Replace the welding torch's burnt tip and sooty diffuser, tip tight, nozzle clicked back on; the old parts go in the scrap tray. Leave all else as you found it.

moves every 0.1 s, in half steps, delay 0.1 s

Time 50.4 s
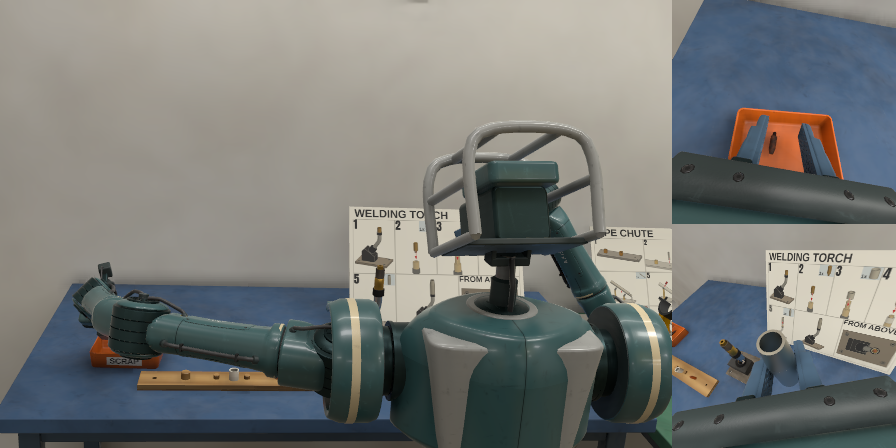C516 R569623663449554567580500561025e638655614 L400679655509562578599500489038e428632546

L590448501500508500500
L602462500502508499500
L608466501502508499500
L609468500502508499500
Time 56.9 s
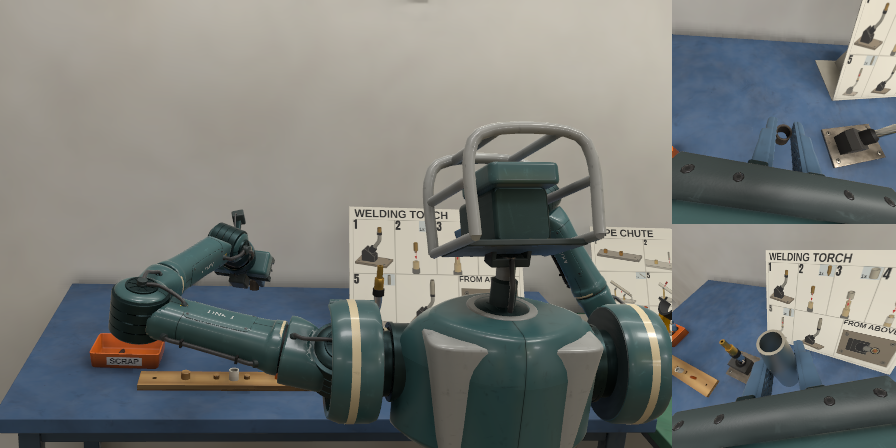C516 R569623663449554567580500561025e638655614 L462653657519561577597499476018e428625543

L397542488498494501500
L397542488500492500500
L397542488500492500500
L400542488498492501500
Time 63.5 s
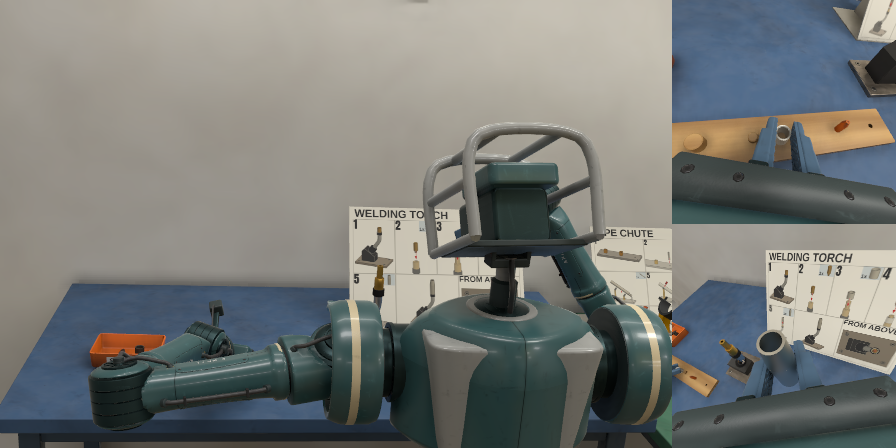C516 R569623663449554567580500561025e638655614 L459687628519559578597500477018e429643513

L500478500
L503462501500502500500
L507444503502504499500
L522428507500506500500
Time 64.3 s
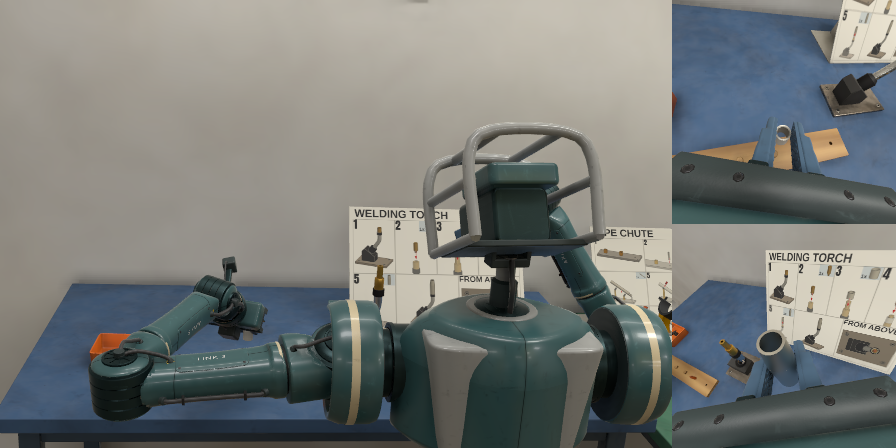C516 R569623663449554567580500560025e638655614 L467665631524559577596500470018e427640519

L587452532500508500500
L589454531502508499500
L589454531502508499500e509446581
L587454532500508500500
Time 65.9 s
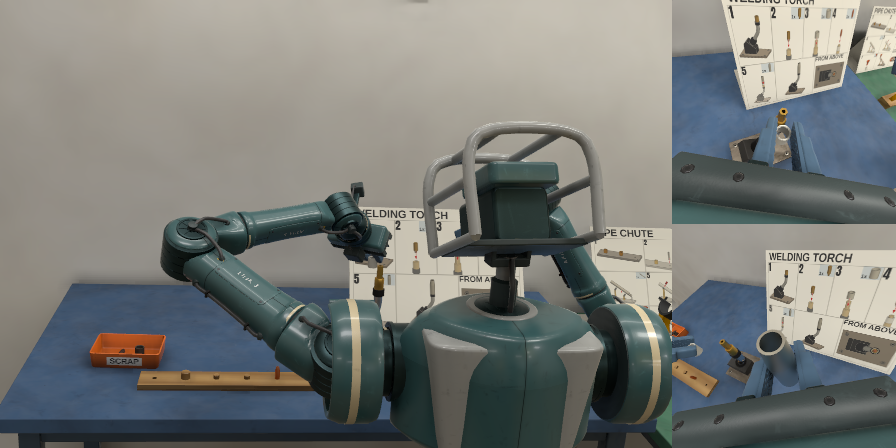C516 R569623663449554567580500561025e638655614 L525634651535560572590500456018e443607570

L501500502
L506500513
L513502525
L517502535
L518502536
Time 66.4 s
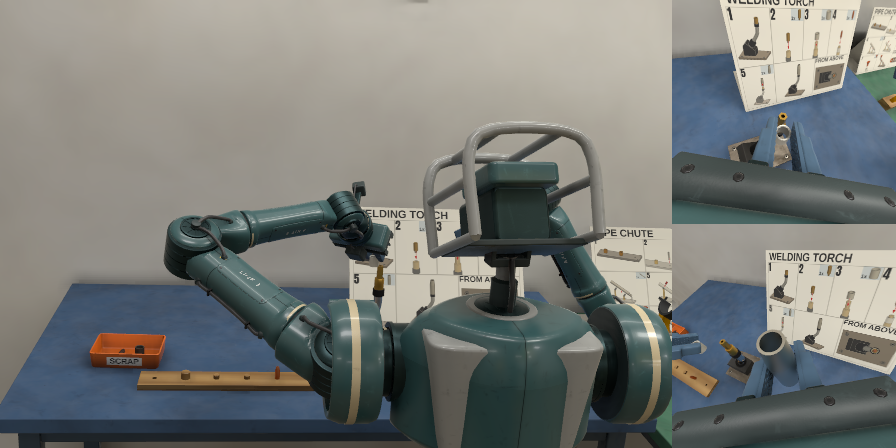C516 R569623663449554567580500560025e638655614 L526634654536560572590500455018e444607573

L515502533
L513502525
L507504514
L503506505
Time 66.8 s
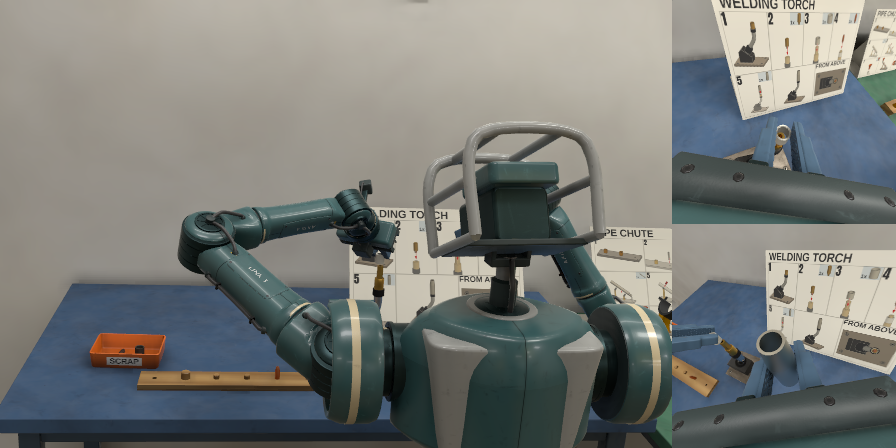C516 R569623663449554567580500560025e638655614 L529635661535560572590500456018e449607578

L500508500
L499510498
L497512499
L500514500
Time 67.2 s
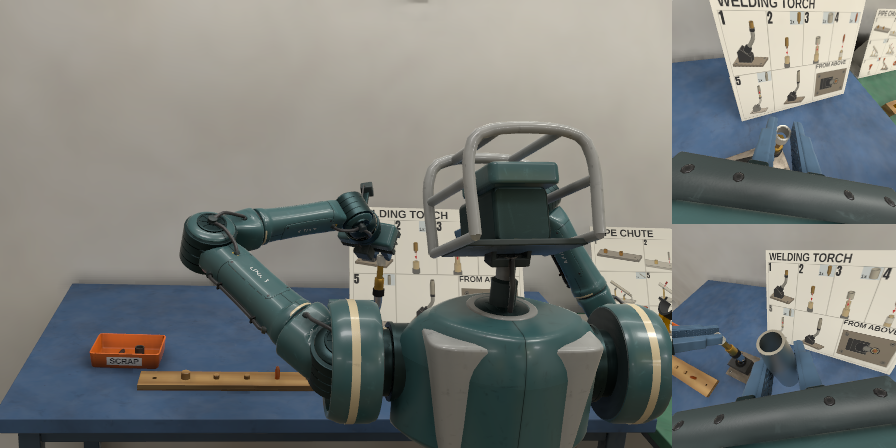C516 R569623663449554567580500561025e638655614 L530636662536560572590500455018e449607579

hold
L500502500
hold
hold
L500510500e501496497
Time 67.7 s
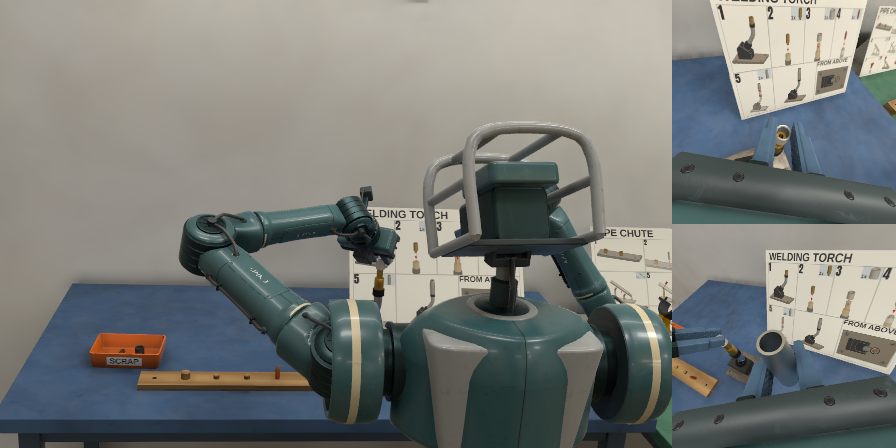C516 R569623663449554567580500561025e638655614 L530638662536560572590500455018e449608579

L500520500
L500524500
L500524500500500500513
L500514500500500500500
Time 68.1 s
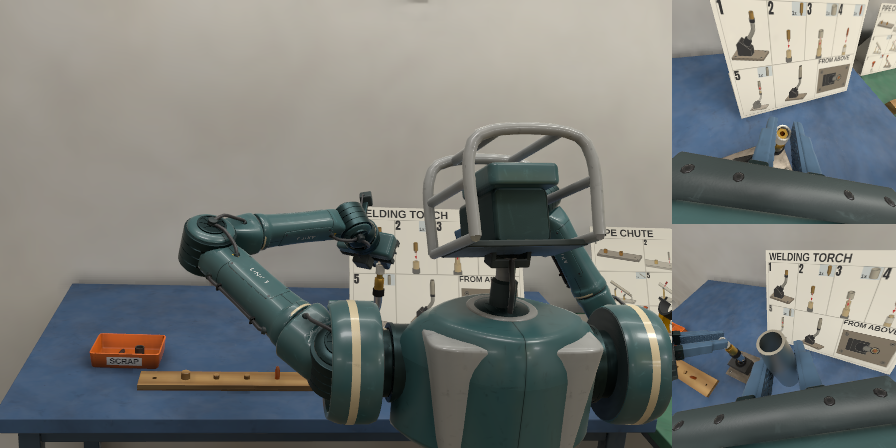C516 R569623663449554567580500561025e638655614 L530642662536560572590500455018e449609579

hold
hold
hold
hold
L493488483
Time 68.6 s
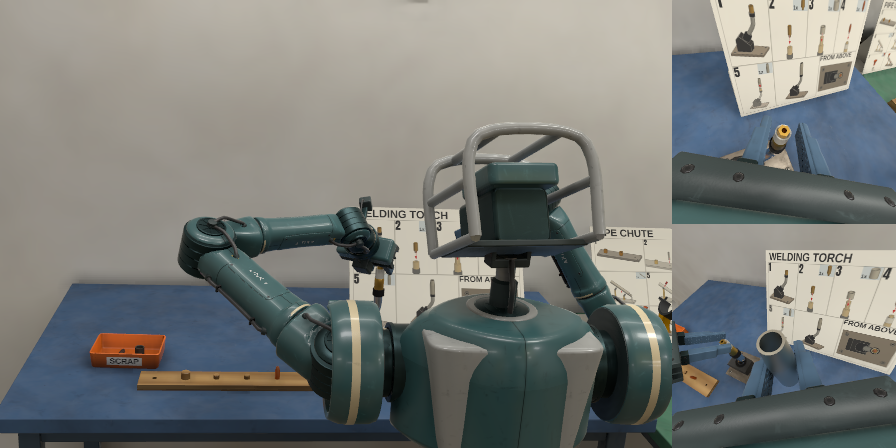C516 R569623663449554567580500561025e638655614 L530643662536560572590500456031e448609579

L483474465498500501493
L466470450493496500500
L454480444486490500500
L450506455479486502500
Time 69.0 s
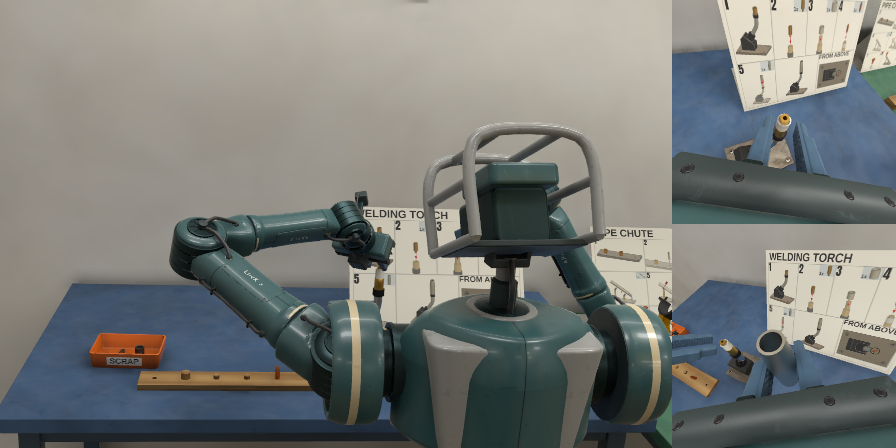C516 R569623663449554567580500561025e638655614 L526639655534562571590499457024e445609574

L450532469473484504500e488496479
L449544475469480504500
L449542475469480504500
L449542475469480504500
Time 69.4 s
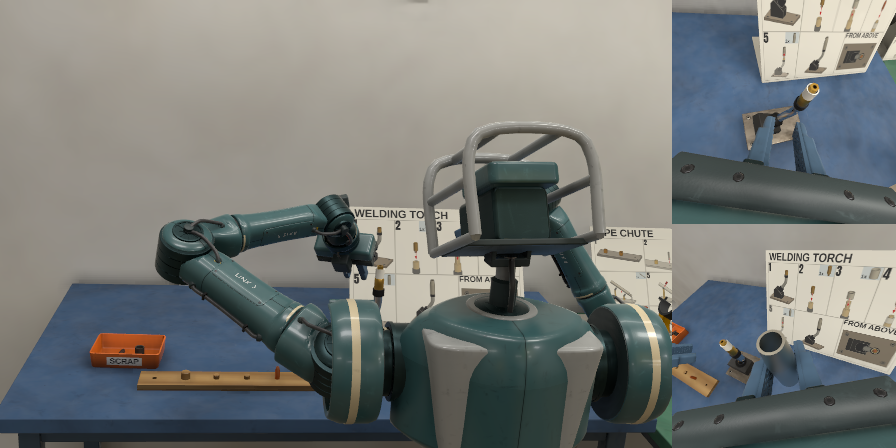C516 R569623663449554567580500561025e638655614 L515644647525575562595494469024e441608568

L450542476469480504500
L450542476471480503500
L449540475471480503500
L450540473471480503500
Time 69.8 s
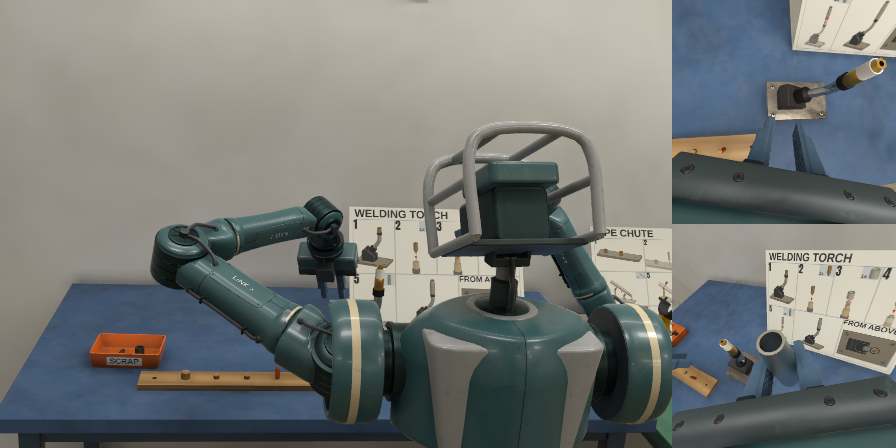C516 R569623663449554567580500561025e638655614 L503653642514588546599492485024e439610566

L452540472471482503500
L450540473469482504500e499502498
L450538473469480504500
L453536474472480505500
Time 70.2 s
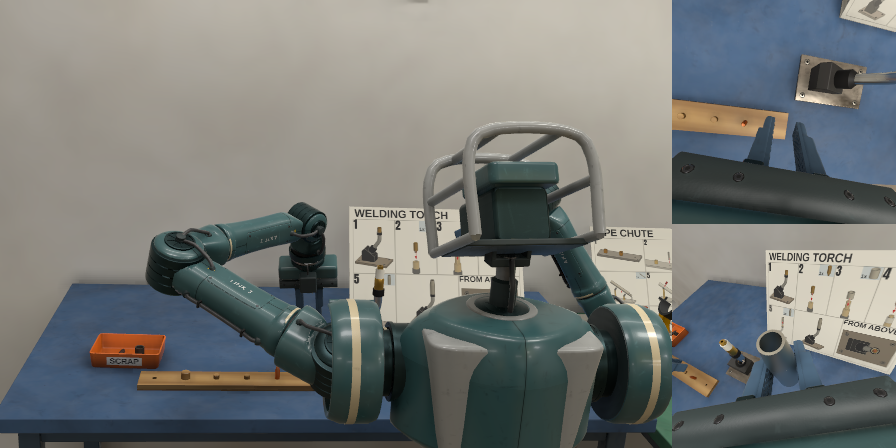C516 R569623663449554567580500561025e638655614 L492662636506596526600493502024e438612565

L452542472472480505500
L457554476473482504500
L465564480478486503500
L479560487487492502500
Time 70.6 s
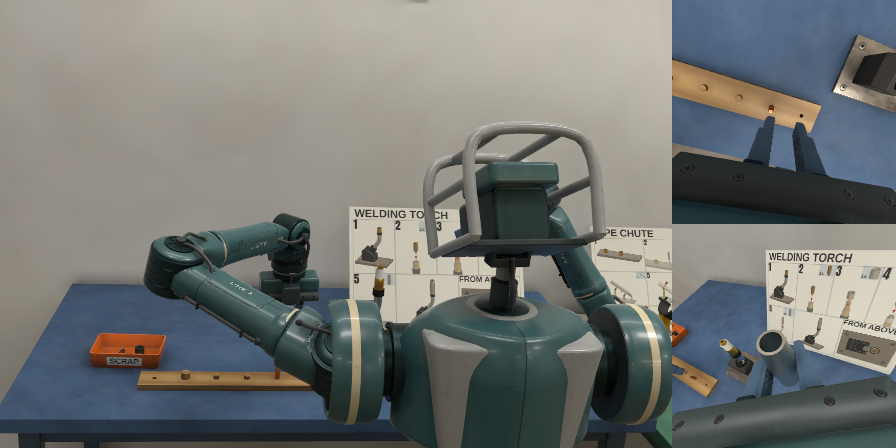C516 R569623663449554567580500561025e638655614 L482672630501600506598498518024e437614566

L492548496
L498526501
L500508500
hold
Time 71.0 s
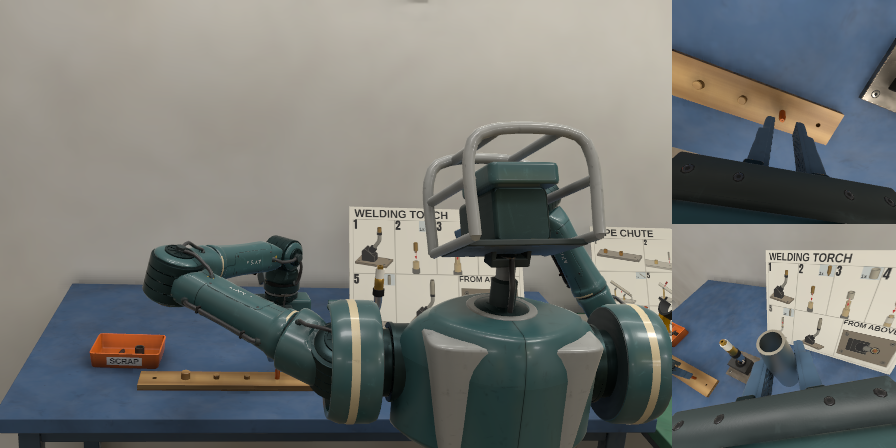C516 R569623663449554567580500561025e638655614 L479682629500600500598500521024e437618567

hold
L497516499500500500496
L494534499e499506503
L497542499e502506506
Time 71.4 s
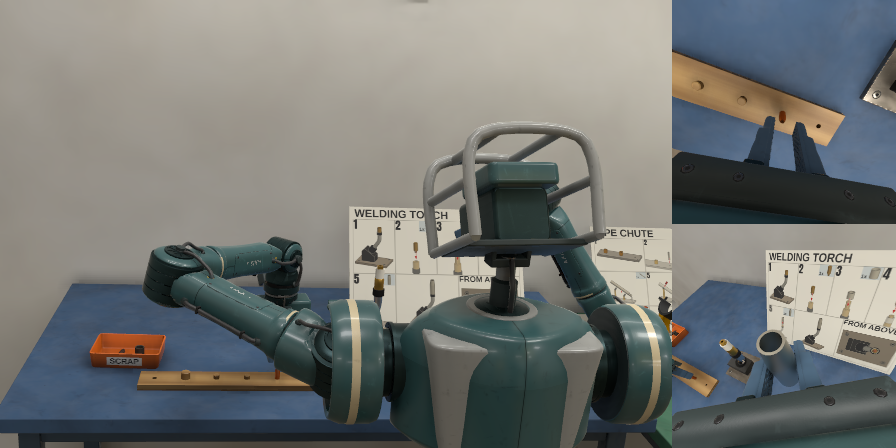C516 R569623663449554567580500561025e638655614 L479683629500600500598500521020e437619567

L500538500501500502500
L500524500
hold
hold
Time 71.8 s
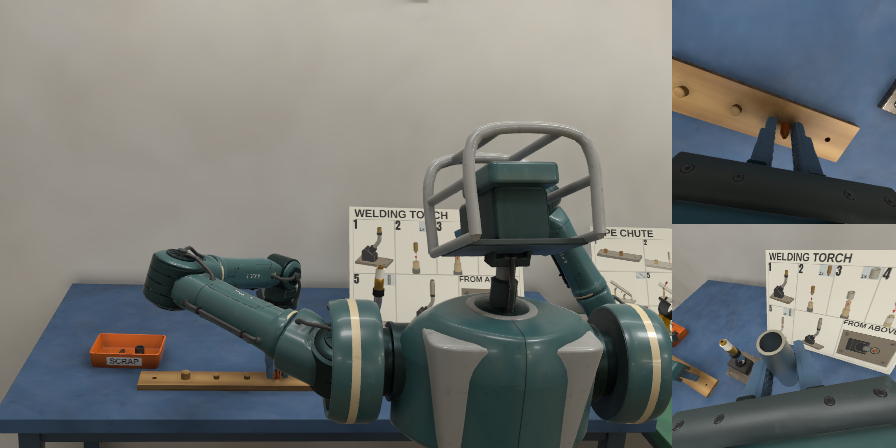C516 R569623663449554567580500561025e638655614 L478691629500600500598500521020e437620568

L500498500500500500480
L500500500
hold
hold
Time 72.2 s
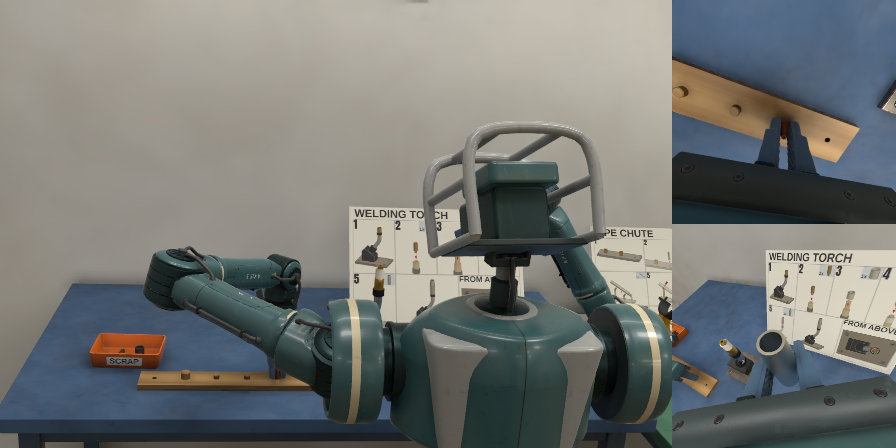C516 R569623663449554567580500561025e638655614 L478691629500600500598500521009e437620568

hold
hold
L500494500
L500486500
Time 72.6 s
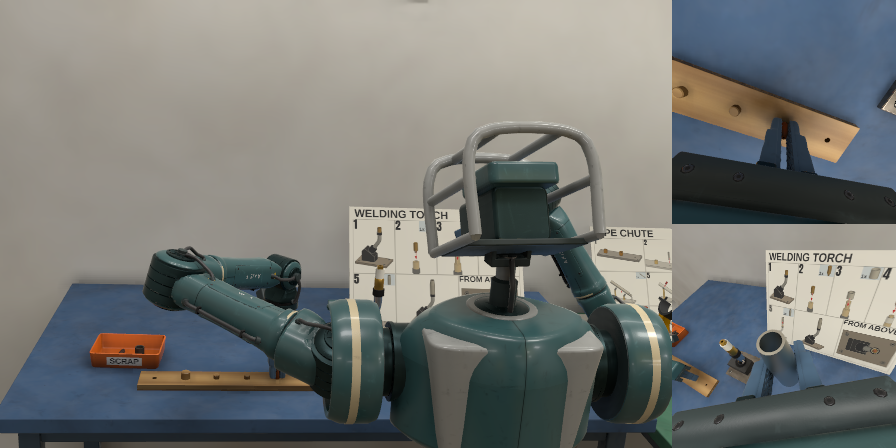C516 R569623663449554567580500561025e638655614 L478691629500600500598500521008e437620568

L500480500
L500474500
L500464500500492500500
L500452500500480500500
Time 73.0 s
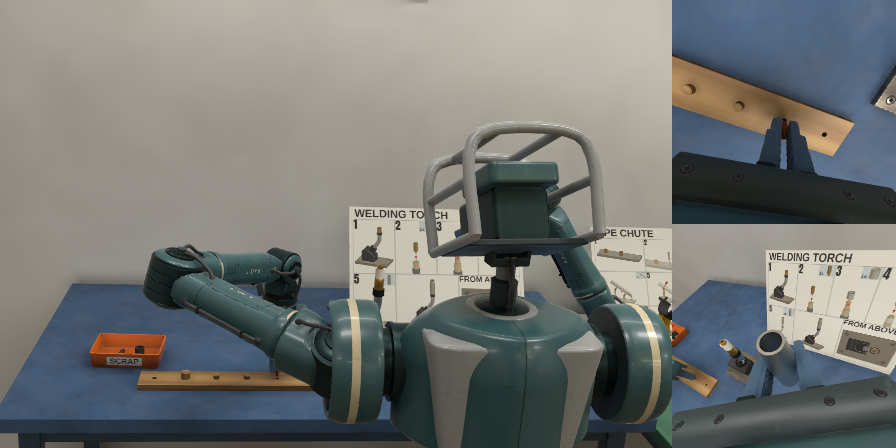C516 R569623663449554567580500561025e638655614 L478687629500600500598500521008e437619567

L502436499499472498500
L504424502499466498500
L512420507500464500500
L521424513498464501500e521460513
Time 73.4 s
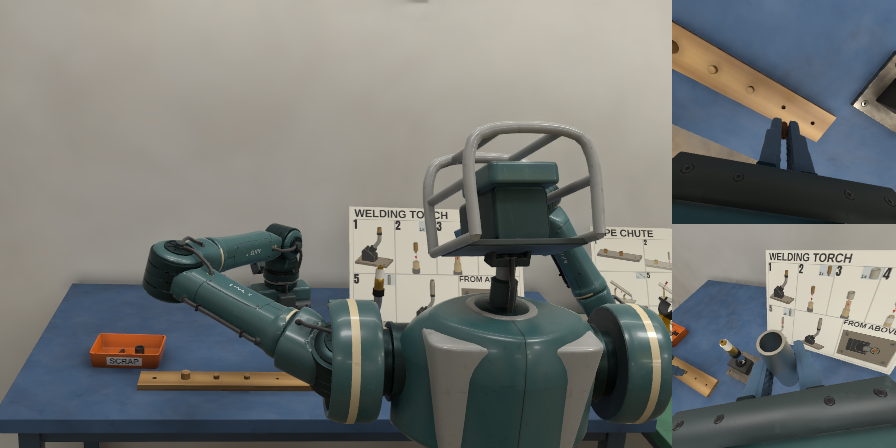C516 R569623663449554567580500561025e638655614 L479673629500600500591500541008e437615566

L531430520498464501500e530456523
L542432527500464500500e538458530
L554438533500464500500
L563440539500464500500
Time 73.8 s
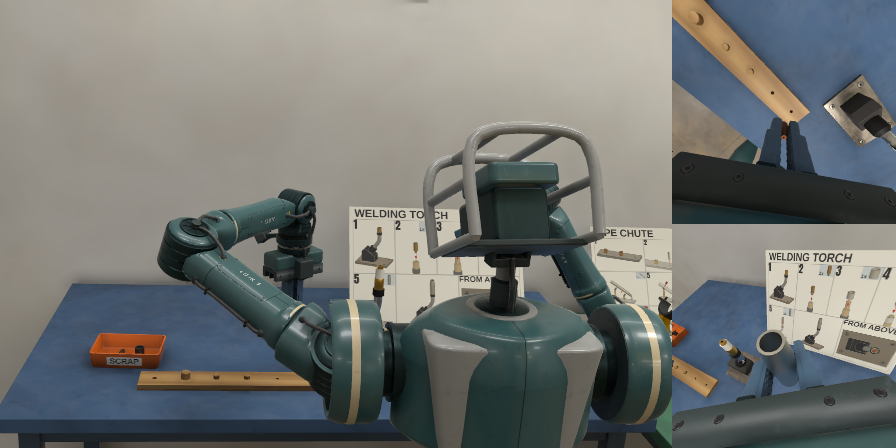C516 R569623663449554567580500560025e638655614 L485658633500600500577500564008e444606571

L568444543500464500500
L569446545500464500500
L569446545502464499500
L569446545502464499500
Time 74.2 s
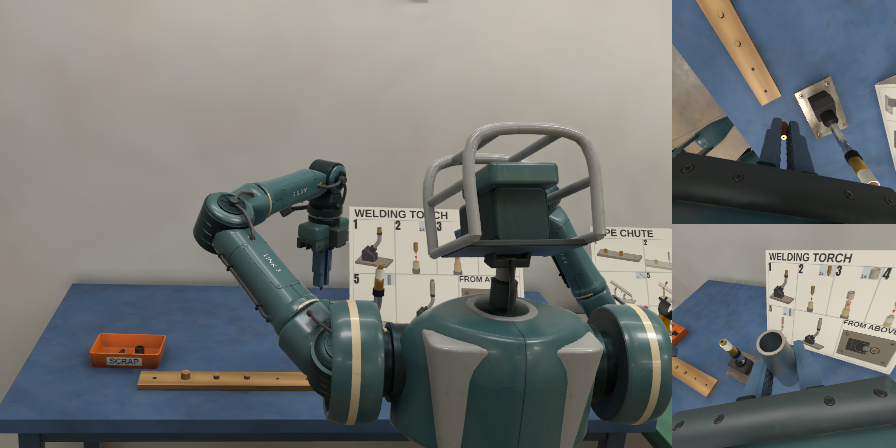C516 R569623663449554567580500560025e638655614 L500645642499600499556501583008e457598581

L569446545500464500500
L571454544500466500500
L572472545500466500500
L569490545500468500500
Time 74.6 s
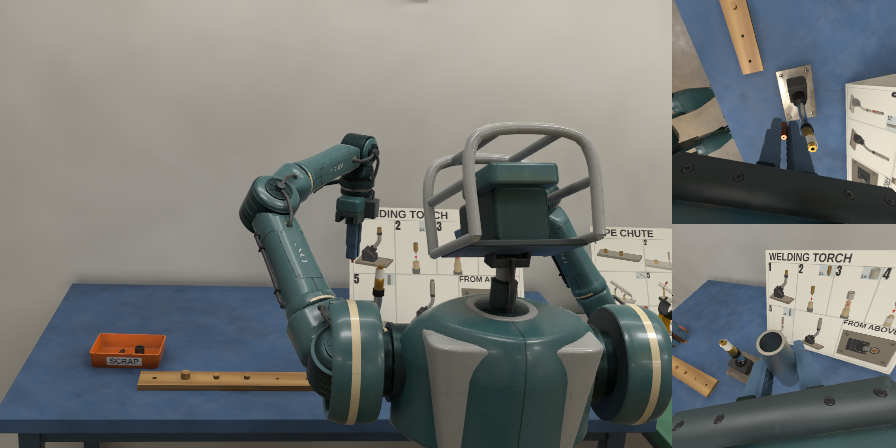C516 R569623663449554567580500560025e638655614 L515633652500600499531501595008e476593590

L556502536502474499500
L540508526503482501500
L519506514503490501500
hold
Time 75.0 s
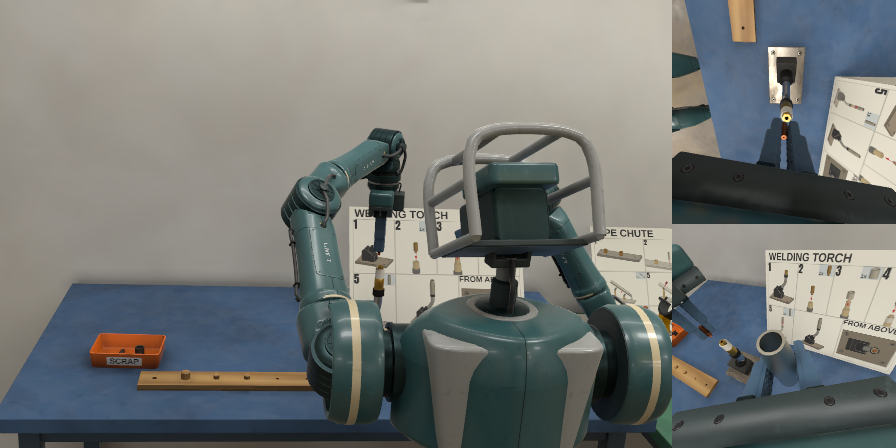C516 R569623663449554567580500560025e638655614 L528633660500600500511500599008e492594596

hold
hold
hold
L500514500498500501500
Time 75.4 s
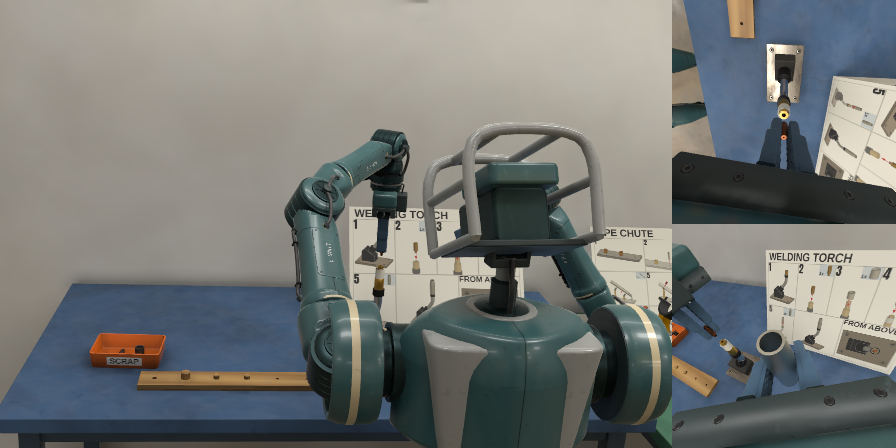C516 R569623663449554567580500561025e638655614 L528633661500600501510500600008e492595597

L498528501
L498526501
L500514500
L500508500
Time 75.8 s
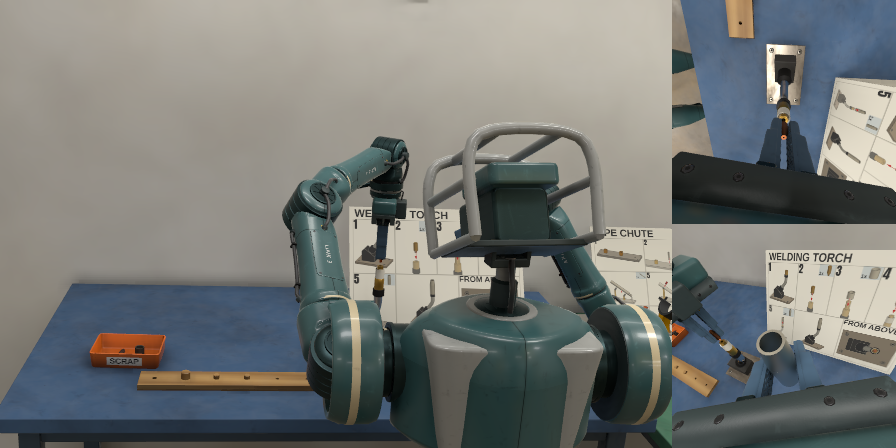C516 R569623663449554567580500561025e638655614 L528637661499600500510500600008e491596597

L500510500
L500510500
L500506500
L500504500
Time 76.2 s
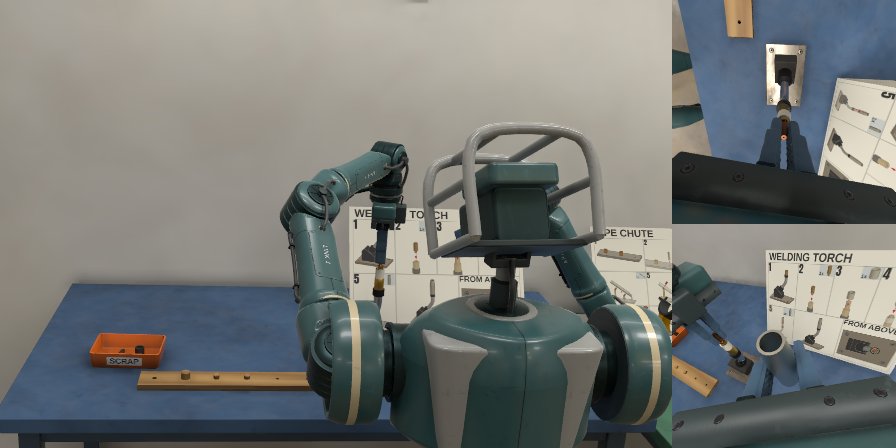C516 R569623663449554567580500561025e638655614 L528639661499600500510500599008e490597597

hold
hold
L500504500498546501500
L500504500498592501500e499506503
L500504500500608500500
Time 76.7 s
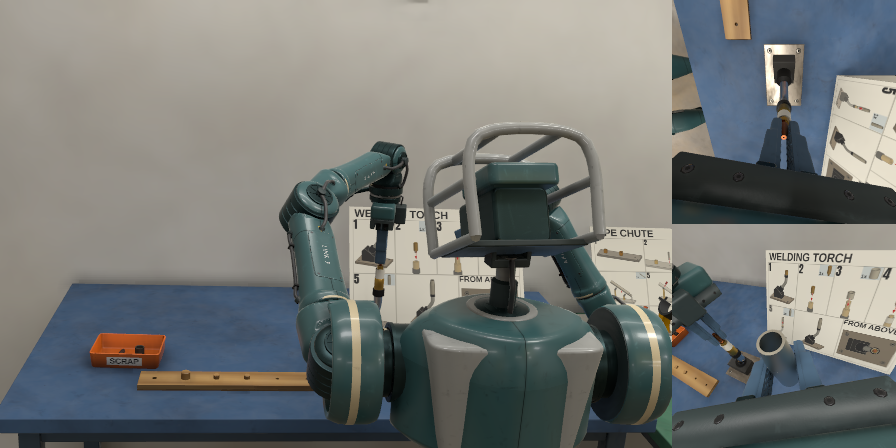C516 R569623663449554567580500561025e638655614 L528639661499600500523500597008e490597597

L500504500499610498500
L500504500497612499500
L500504500498610501500
L499504498500610500500
